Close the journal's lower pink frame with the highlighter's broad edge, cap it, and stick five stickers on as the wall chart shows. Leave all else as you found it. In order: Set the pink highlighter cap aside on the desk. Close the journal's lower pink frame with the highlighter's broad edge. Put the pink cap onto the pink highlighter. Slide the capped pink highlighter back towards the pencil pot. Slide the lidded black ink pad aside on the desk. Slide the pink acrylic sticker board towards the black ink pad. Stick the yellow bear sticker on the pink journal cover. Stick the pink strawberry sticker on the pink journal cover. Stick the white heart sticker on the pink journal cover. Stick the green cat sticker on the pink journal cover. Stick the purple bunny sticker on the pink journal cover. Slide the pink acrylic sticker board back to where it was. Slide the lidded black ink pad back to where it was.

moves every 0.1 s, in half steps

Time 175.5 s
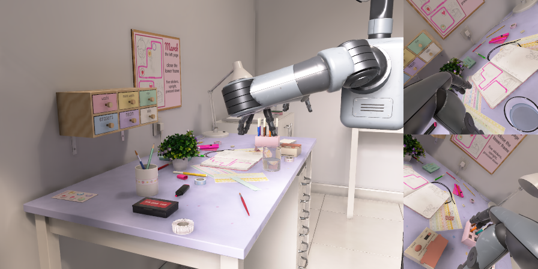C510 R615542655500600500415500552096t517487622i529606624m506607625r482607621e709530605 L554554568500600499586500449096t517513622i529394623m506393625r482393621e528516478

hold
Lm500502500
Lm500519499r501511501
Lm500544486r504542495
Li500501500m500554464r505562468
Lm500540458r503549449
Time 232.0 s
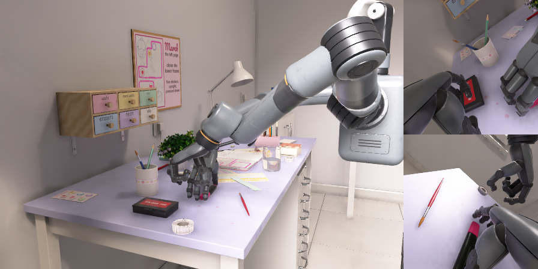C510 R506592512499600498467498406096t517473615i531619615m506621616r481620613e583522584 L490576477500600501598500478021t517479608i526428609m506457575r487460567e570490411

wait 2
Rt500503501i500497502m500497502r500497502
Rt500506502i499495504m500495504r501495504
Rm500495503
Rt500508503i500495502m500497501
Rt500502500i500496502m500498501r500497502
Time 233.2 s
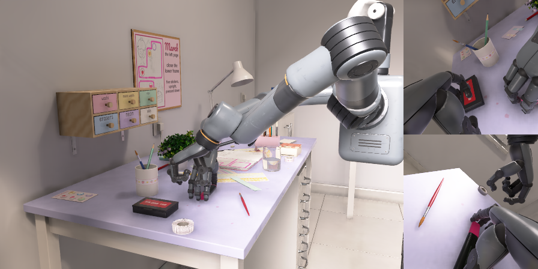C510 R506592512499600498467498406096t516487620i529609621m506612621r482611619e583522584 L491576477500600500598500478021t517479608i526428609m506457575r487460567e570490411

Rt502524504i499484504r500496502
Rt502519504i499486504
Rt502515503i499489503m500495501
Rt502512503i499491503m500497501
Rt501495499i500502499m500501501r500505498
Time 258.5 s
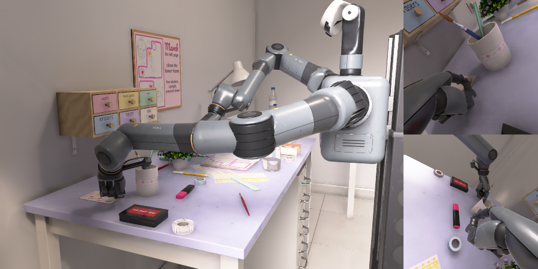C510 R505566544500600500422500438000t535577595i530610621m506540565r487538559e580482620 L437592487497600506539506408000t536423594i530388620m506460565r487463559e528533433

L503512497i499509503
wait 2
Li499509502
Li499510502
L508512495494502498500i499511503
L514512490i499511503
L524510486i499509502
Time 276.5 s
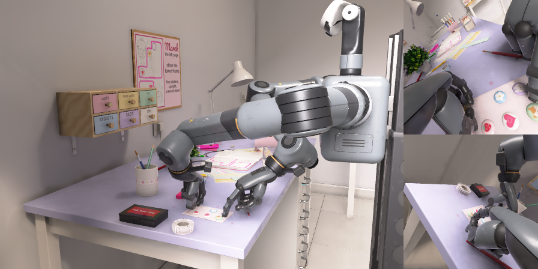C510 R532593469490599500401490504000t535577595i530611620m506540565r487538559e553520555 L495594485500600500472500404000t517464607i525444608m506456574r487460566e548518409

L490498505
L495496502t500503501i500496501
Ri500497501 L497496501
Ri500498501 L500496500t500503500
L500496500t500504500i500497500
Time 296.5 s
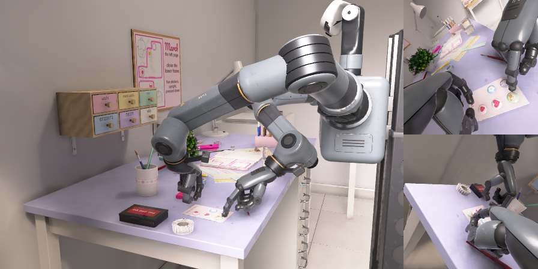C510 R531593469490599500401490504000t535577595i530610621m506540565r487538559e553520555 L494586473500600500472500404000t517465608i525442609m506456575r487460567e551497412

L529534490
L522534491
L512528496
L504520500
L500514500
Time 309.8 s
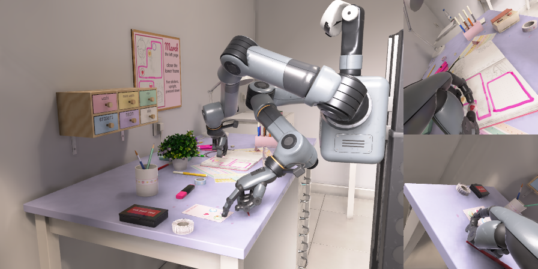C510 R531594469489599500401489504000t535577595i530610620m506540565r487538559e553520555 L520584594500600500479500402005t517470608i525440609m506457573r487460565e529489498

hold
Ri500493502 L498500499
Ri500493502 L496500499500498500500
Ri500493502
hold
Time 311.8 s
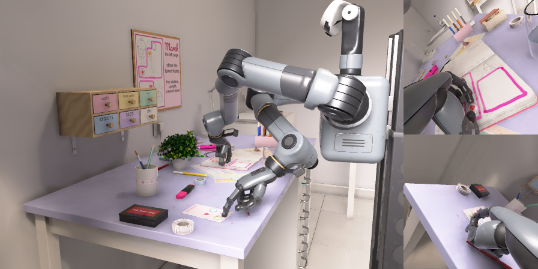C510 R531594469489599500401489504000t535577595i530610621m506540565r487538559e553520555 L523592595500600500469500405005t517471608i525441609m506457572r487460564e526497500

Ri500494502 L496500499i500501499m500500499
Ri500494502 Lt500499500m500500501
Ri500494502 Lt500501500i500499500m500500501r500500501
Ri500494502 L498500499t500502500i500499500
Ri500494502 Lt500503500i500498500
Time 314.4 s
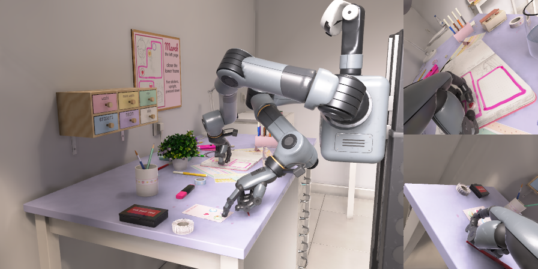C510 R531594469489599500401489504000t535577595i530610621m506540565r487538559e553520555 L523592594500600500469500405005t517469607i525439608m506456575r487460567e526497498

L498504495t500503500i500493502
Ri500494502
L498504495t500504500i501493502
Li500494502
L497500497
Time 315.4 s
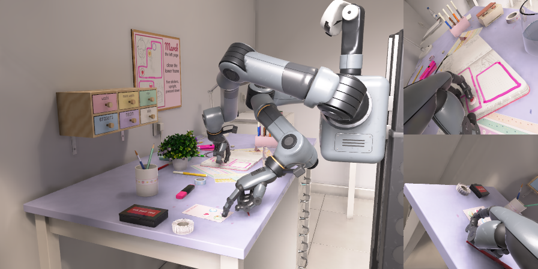C510 R531594469489599500401489504000t535577595i530610621m506540565r487538559e553520555 L520590591494599491469490405014t517474607i526431610m506456575r487460567e528492500

L495504496494500504500
L499510497
L501516498
L499518497
hold
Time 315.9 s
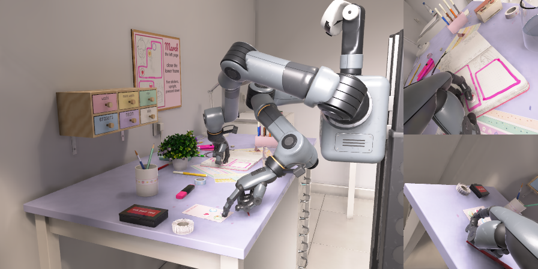C510 R531594469489599500401489504000t535577595i530610620m506540565r487538559e553520555 L520591591493599490470488406012t517474607i526435607m506456575r487460567e529492502

hold
Ri500493503 Li500498503
Ri500493503
Ri500493503
Ri500494502 Li500497504
Ri500494502
Ri500495502 L498508495
Ri500494502 L500500496i500498502e508490507
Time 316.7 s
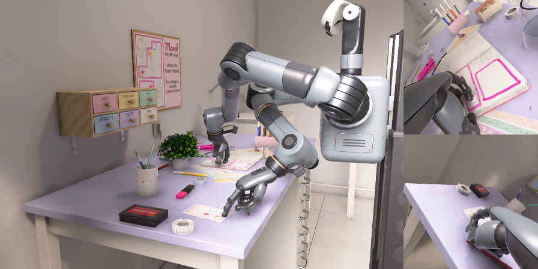C510 R531594469489599500401489504000t535577595i530611621m506540565r487538559e553520555 L520591591493599490470488405012t517474607i526435608m506456575r487460567e529492501

Ri500494502 L499482491t500499500i500498502
Ri500493502 L501464481t500498500i500503500
Ri500494502 L493452461501500498500i500503499
Ri500494502 L486456439503500497500t501493498i499509496m500500498r500500498
Ri500494502 L474470420506500496500t500496500i499505499m500499500r500500501e484474417
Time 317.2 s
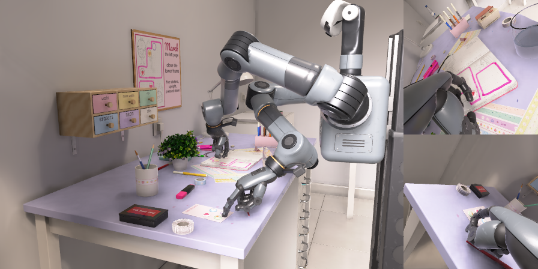C510 R531594469489599500401489504000t535577595i530610621m506540565r487538559e553520555 L519582583494599490469489405007t517471607i525438608m506456574r487460566e528485492

Ri500494502 L467482409506502496500i500504501m500500501r500500501
Ri500494502 L463492403504500495500m500500501r500500501
Ri500494502 L461498403503500497500t500499500e488506404
Ri500494502 L462502401t500497501i500501500e495508409
Ri500494502 L461502403501500496500t501497499i500504498m500500499r500500499e499514410
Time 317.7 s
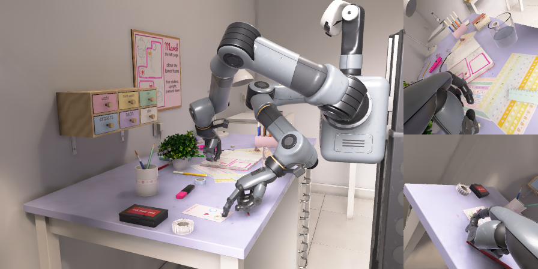C510 R531594469489599500401489504000t535577595i530610621m506540565r487538559e553520555 L509580557496600495469494405002t517467607i525442609m506456575r487460567e525484466

Ri500494502 L461500403501500496500t501494497i500507496m500500497r500500497e505516412
Ri500494502 L461500403501500496500t500499500i500499500m500500501r500500499e510518414
Ri500494502 L461502403m500500501r500500501e515520418
Ri500494502 L461502403501500498500e519520424
Ri500494502 L466502402503500499500e524518428
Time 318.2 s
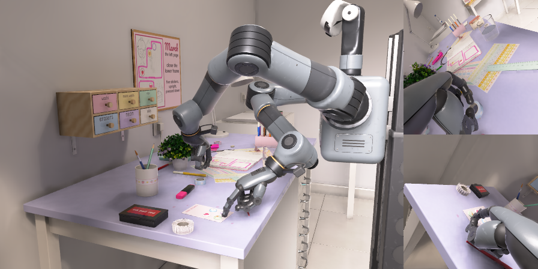C510 R531594469489599500401489504000t535577595i530610621m506540565r487538559e553520555 L500580530498600498469497405000t518465607i525443609m506456575r487460566e529489442

Ri500494502 L470502402e527516433
Ri500494502 L481504401501500498500e532514437
L492508401e537512439
Ri500494502 L501510398499500497500e544512439
Ri500494502 L506512398e547510443
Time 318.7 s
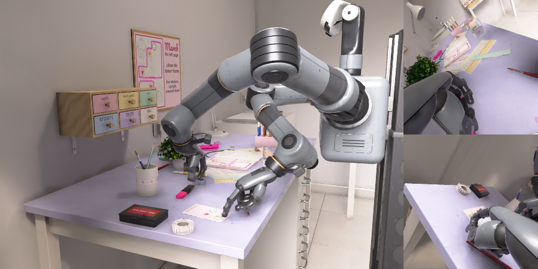C510 R531594469489599500401489504000t535577595i530610621m506540565r487538559e553520555 L496581503499600499469499405000t518465607i525442609m506456575r487460567e539493424

Ri500494502 L509512399501500498500e550512446
Ri500494502 L509512399e550512450
Ri500494502 L510510403
Ri500494502 L507510411
Ri500494502 L505508434
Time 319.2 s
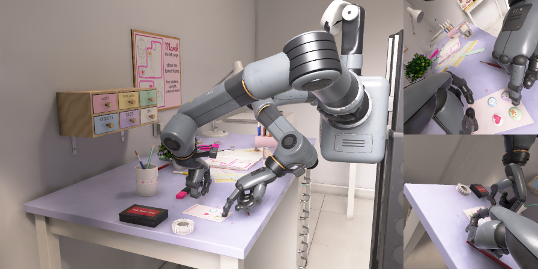C510 R531594469489599500401489504000t535577595i530610621m506540565r487538559e553520555 L499584476499600501469500405000t518465607i525442609m506456575r487460567e553496411

Ri500494502 L503506458
Ri500494502 L501502481
Ri500494502
Ri500494502 L498500499
Ri500494502
Ri500494502
Ri500494502
Ri500494502
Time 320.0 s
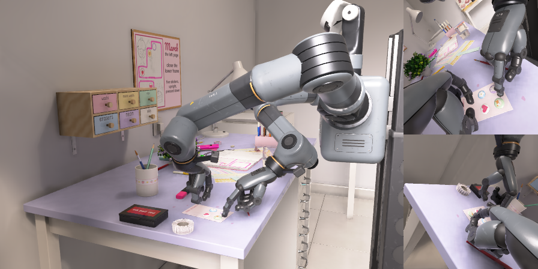C510 R531594469489599500401489504000t535577595i530610620m506540565r487538559e553520555 L500584470500600500469500405000t518465607i525442609m506456575r487460567e556497409

Ri500494502
Ri500494502
Ri500494502
Ri500494502
Ri500494502 L498502499
Ri500494502 L503506499
Ri500494502 L510510497
Ri500494502 L518520492501500498500
Ri500494502 L528530487
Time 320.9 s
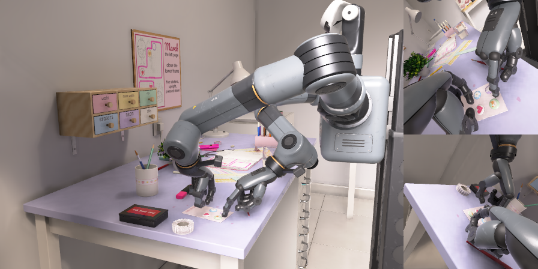C510 R531594469489599500401489504000t535577595i530610620m506540565r487538559e553520555 L502588469500600500469500405000t518465607i525442609m506456575r487460567e557497408

Ri500494502 L528534489
Ri500494502 L518530492
Ri500494502 L508524496
Ri500494502 L501516498
Ri500494502 L498510499
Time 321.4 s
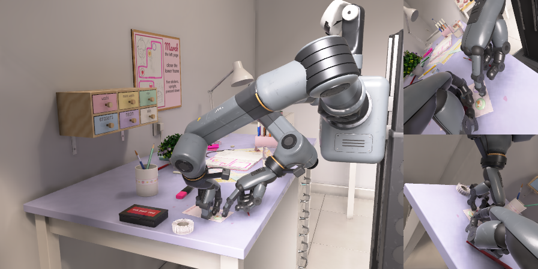C510 R531594469489599500401489504000t535577595i530610620m506540565r487538559e553520555 L506594468500600500469500405000t518465607i525442609m506456575r487460567e557498408

Ri500494502 L497504503
Ri500494502 L491502507
Ri500494502 L483502511
Ri500494502 L478502513
Ri500494503 L477502515t498500501i500500501
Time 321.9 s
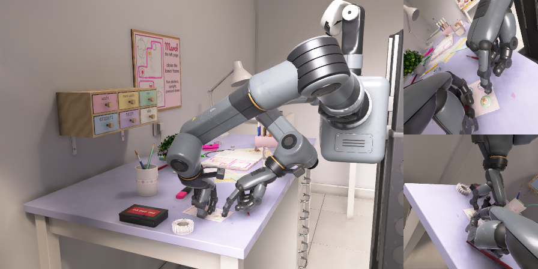C510 R531594469489599500401489504000t535577595i530610620m506540565r487538559e553520555 L502594470500600500469500405000t518465607i525443608m506456575r487460567e554498409

Ri500494503 L477504515
Ri500493503 L477504515e473494520
Ri500495502 L477504515
Ri500495502 L476502514t499501501i500499501
Ri500495502 L476504513
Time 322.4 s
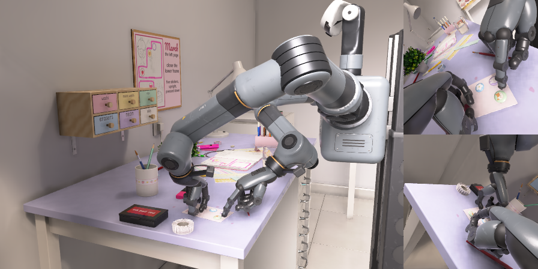C510 R531594469489599500401489504000t535577595i530611621m506540565r487538559e553520555 L497594474501600500469500405000t517464608i525443609m506456575r487460567e548498414

Ri500495502 L477504511t500502501
Ri500495501 L477504511i500499500
Ri500495501 L476504513i500498500
Ri500494502 L478504513
Ri500493502 L480504514
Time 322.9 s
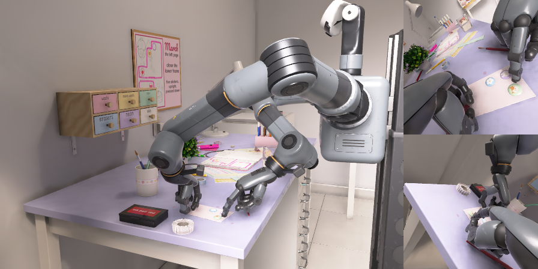C510 R531594469489599500401489504000t535577595i530611620m506540565r487538559e553520555 L491594478500600500469500405000t518465607i525442609m506456575r487460567e543498418

Ri500493502 L483504511
Ri500493502 L487504506
L490500503i500500501
Ri500492503 L496498500
Ri500492503 L498496499t499503500i500499500
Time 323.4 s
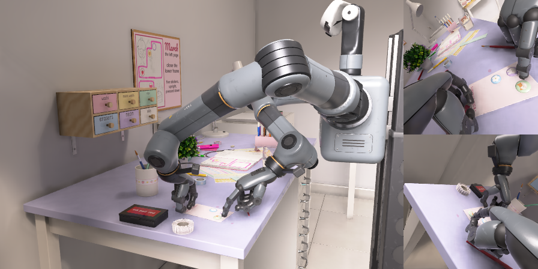C510 R531594469489599500401489504000t535577595i530610620m506540565r487538559e553520555 L489594479500600500469500405001t517466608i525441610m506456575r487460567e541499420

Ri500492503 Lt499503500
Ri500493503 L500498500t500505499i500496499
Ri500493503 L500498500
L500496500t501503500i501496500
Ri500493502 Lt500504500i500495500
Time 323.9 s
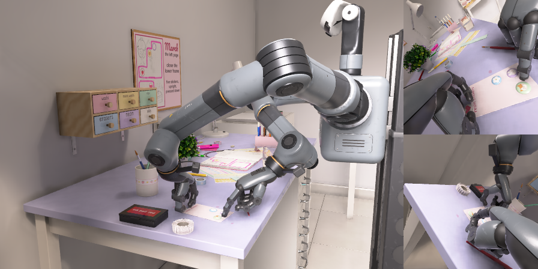C510 R531594469489599500401489504000t535577595i530610621m506540565r487538559e553520555 L489593479500600500469500405009t517471607i525436609m506456575r487460567e541498419

Ri500493502 L498498499t500505500i500494500
Ri500493502 L498498499
Ri500493502
Ri500493502
Ri500493502 L499500502
Ri500493502 L496500505
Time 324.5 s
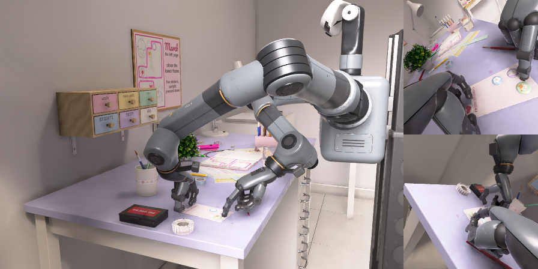C510 R531594469489599500401489504000t535577595i530610620m506540565r487538559e553520555 L489592479500600500469500405016t517476607i526431609m506456575r487460567e541498419

Ri500493503 L491502507
Ri500493503 L488504510
Ri500493503 L490506509
Ri500493502 L493510506
Ri500493502 L497512503
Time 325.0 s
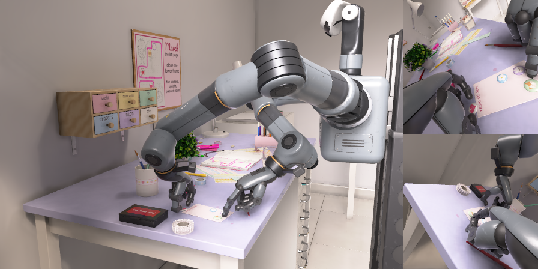C510 R531594469489599500401489504000t535577595i530610621m506540565r487538559e553520555 L486594481500600500469500405016t517476607i526431609m506456575r487460567e539499422

Ri500493502 L497510501
Ri500493502 L500506500
Ri500493502 L501504498
Ri500493503
Ri500493503 Li500500501
Ri500493503
Ri500493502
Ri500493502 L499506497
Ri500493502 Lt500495500i499505500
Ri500493502
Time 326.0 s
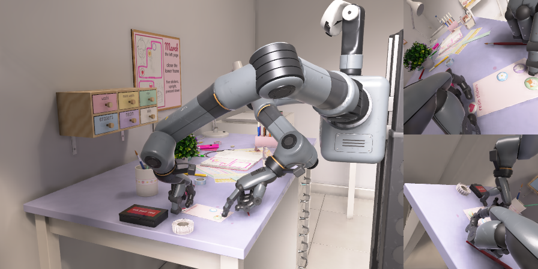C510 R531594469489599500401489504000t535577595i530610621m506540565r487538559e553520555 L486595481500600501469501405014t517475607i526433609m506456575r487460567e538500422

Ri500493502
Ri500493502 Li499504501
Ri500493503
Ri500493503 Lt500498501
Ri500492503 L501506498t500499500i500500501
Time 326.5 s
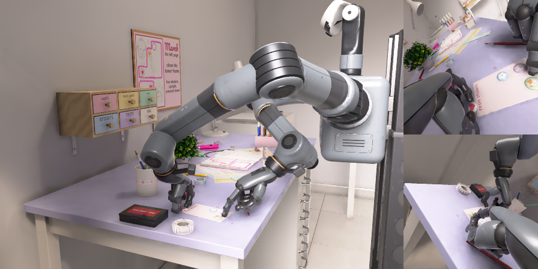C510 R531594469489599500401489504000t535577595i530610621m506540565r487538559e553520555 L486595481500600500469501405007t517471607i525439609m506456575r487460567e538500422

Ri500492502 Lt501498499i500503498m500500499r500500499
Ri500492502 Lm500500498r500500498
Ri500493502 Lt501497499i500504498m500500497r500500497
Ri500493503 L501502498i500504499m500500497
Ri500493503 L501494498t501496499i500505499m500500497r500499498e501492503
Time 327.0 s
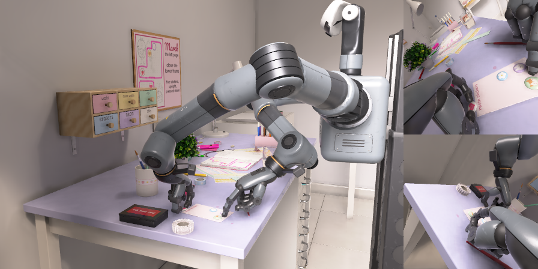C510 R531594469489599500401489504000t535577595i530610620m506540565r487538559e553520555 L486595481500600500469500405006t517470607i525440608m506456572r487460564e538500422

Ri500493503 L501488498t501495499r500499498
Ri500493502 L500484500m500500498r500499498
Ri500493502 L498488499t501497499
Ri500493502 L497496501r500500499
Ri500493502 Lm500500499
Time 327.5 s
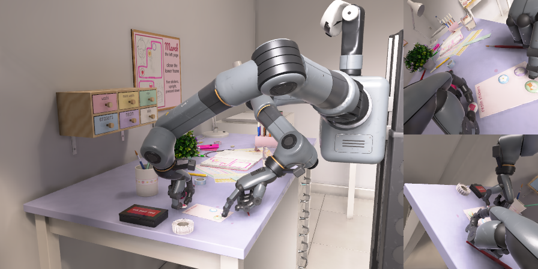C510 R531594469489599500401489504000t535577595i530610621m506540565r487538559e553520555 L486592481500600500469500405006t517470607i525441609m506456569r487458561e539498422

Ri500493502 Lt500496499i500503499r500500499
Ri500493502 Lt500497499m500500498r500500498
Ri500493502 Li500502499
Ri500493503 Lt501498499
Ri500493503 L501500498i500501500m500500501r500500501
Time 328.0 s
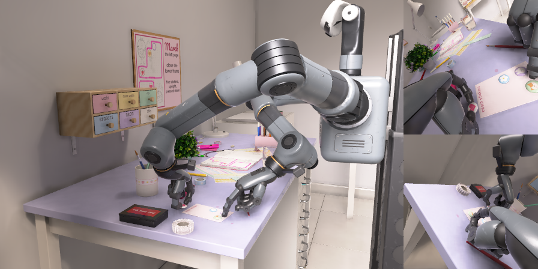C510 R531594469489599500401489504000t535577595i530610620m506540565r487538559e553520555 L486592481500600500469500405005t517470607i525440609m506456567r487459559e539498422

Ri500493503 Lt500499500m500500502r500500502
Ri500493502 Lm500500503r500501503
Ri500493502 Lm500500503r500501503
Ri500493502 Lm500500503
Ri500493502 L498498499r500500502
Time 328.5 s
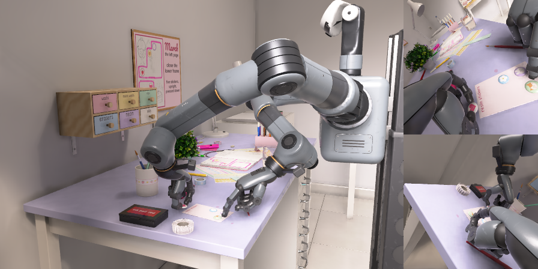C510 R531594469489599500401489504000t535577595i529610621m506540565r487538559e553520555 L486592481500600500469500405006t517470608i525440609m506456571r487460563e539498422

R502502501i500493502 L499490502t500500499
R502494501i500493502 L501482509m500500501
R504482506500496496500i500494502 L503472527r500500501
R508474514501490496500i500496502 L506466547m500500501
R509476527501482498500i501503499 L514470571500498500500t501498499e489482519
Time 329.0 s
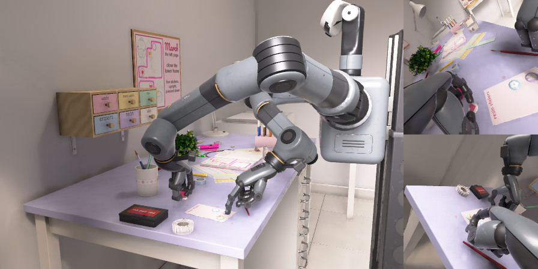C510 R532590471491600500400491501000t535577595i529604623m506540565r487538559e552518558 L487586486500600500469500405006t517471607i525441609m506456573r487460565e539496422

R513482539500476500500i501506498 L519476588t501497499m500500499r500500498e483480528
R517488547500470500500 L523482594500498500500i500502499m500500497e479482535
R518494549501466498500 L524484596500498500500r500500498e477484540
R520494550501466498500 L526486597500498500500t500498500e475484544
R522494551501466498500i500501500 L526488597502498501500i500502499e476492542
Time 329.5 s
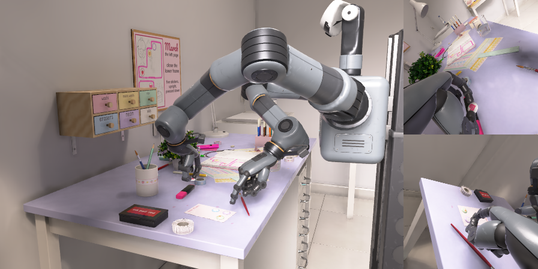C510 R536587483491600498404491473000t535577595i529609621m506540565r487538559e551512577 L492581512501600499471500404006t517470607i525440609m506456570r487460563e533491432

R521494548499466497500 L531492595502496501500t500499500m500500501e477498540
R521496548499466497500 L534494593r500500501e478494547
R519494547500468500500 L536496592502498501500i500501500m500500502e479486556
R516494542500470500500 L538498593502498501500e481484563
R514496533501478498500 L540500594502498501500r500500501e483484570
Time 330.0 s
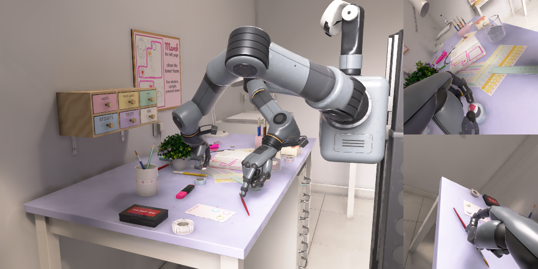C510 R541585495492600495417491444000t535577595i530610621m506540565r487538559e555506597 L501580538501600500473500404006t517470608i525440609m506456572r487460563e527488447

R510498521501486498500 L540500594502496501500i500501499m500500501e488482574
R503500510500494500500 L539498591r500500501e493482578
R501500503 L539500591e498484582
L539500591500498500500m500500501r500500501e501486585
L541500592500496500500e507486586
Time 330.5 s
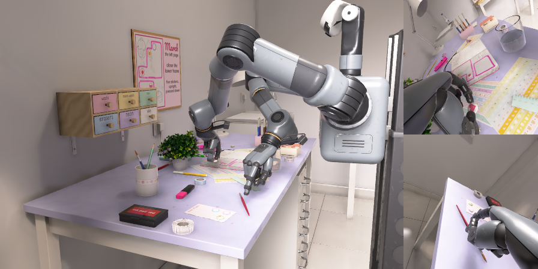C510 R543585498493600494421491439000t535577595i530610621m506540565r487538559e557505601 L512580564501600499475500403006t517470608i525440609m506456573r487460565e525484470

L546502589e513488586
L551506587502498501500e521488587
L555510582e528490587
L558512579502498501500
L559514573
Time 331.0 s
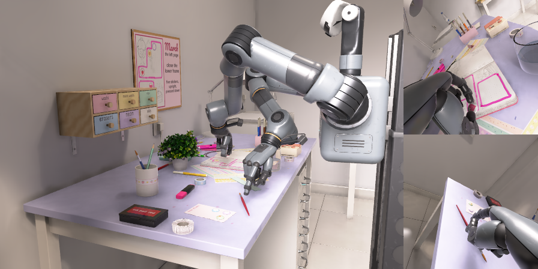C510 R543585498493600494421491439000t535577595i530610621m506540565r487538559e557505601 L526582587501600500478500403006t517470608i525440609m506456573r487460565e531482494

R500500500 L555514565502498501500
L540510549
L524506532
L512502515
hold
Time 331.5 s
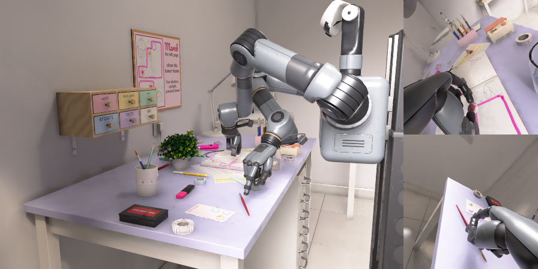C510 R543585498493600494421491439000t535577595i530610621m506540565r487538559e557505601 L535584599500600500478500402006t517470608i525440609m506456573r487460565e537482506

hold
hold
L504512501500506500500
L508524501500514500500
L508532501500518500500
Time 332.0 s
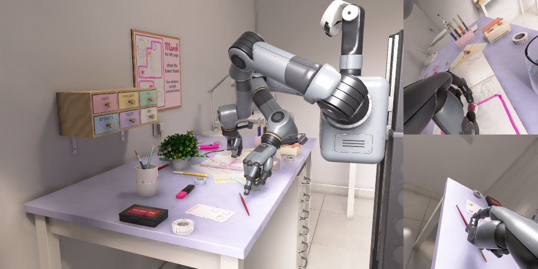C510 R543585498493600494421491439000t535577595i530610621m506540565r487538559e557506601 L536587599500600500474500404006t517470608i525440609m506456573r487460565e535486506

L506532502500516500500
L506528502
L504518501
Le505498508
hold
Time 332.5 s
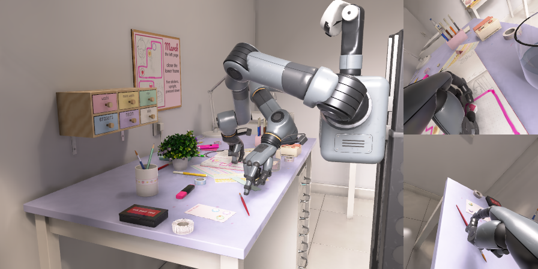C510 R543585498493600494421491439000t535577595i530610621m506540565r487538559e557505601 L537592600501600500467500406006t517470607i525440609m506456573r487460565e532492507

Lt501499500
Lt501498500m500500499r500500499
Li500502500m500500498r500500498
Li500502499m500500497
L500500500r500500498
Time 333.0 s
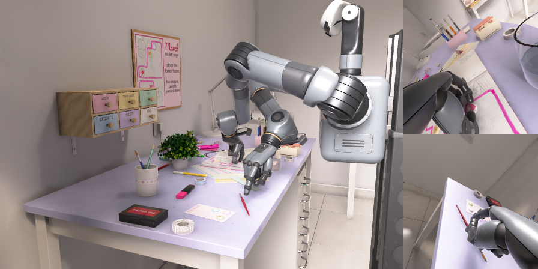C510 R543585498493600494421491439000t535577595i530610621m506540565r487538559e557506601 L537592600500600500467500406006t517470607i525440609m506456571r487460564e532492507

L499498497
Lt501499500i500501500
L496500499t500499500r500500501
L498500499t500501500i500499500
Li500499500
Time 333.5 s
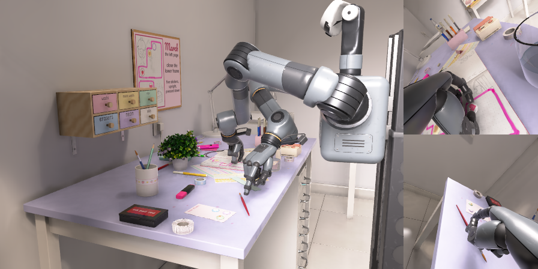C510 R543585498493600494421491439000t535577595i530610621m506540565r487538559e557505601 L537592599500600500467500406006t517470608i525440609m506456570r487460563e532492506

Lt499503500i500498500
Lt499503500i500497500
Lt500504500i501495500
Lt500502500m500500501
Lt501500500i500497500m500500502r500500501
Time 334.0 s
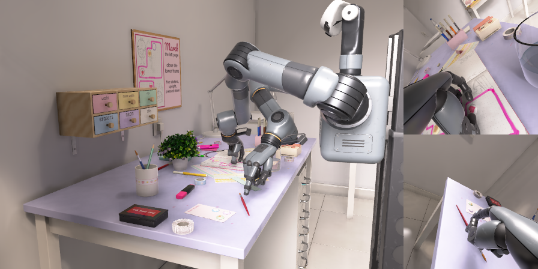C510 R543585498493600494421491439000t535577595i530610621m506540565r487538559e557505601 L537592599500600500467500406012t517474608i526435609m506456570r487459563e532492506

Lm500500503r500500502
Lm500500503r500500502
Lr500500502
hold
Lm500500501
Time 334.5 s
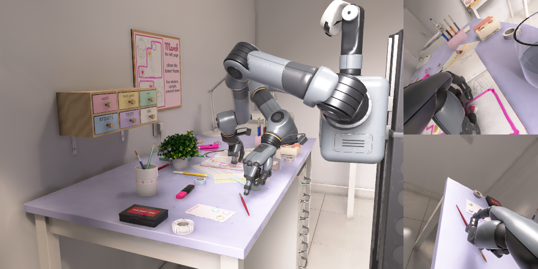C510 R543585498493600494421491439000t535577595i530610621m506540565r487538559e557505601 L537592599500600500467500406012t517474608i526434609m506456575r487460566e532492506

hold
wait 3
L502498501
hold
hold
hold
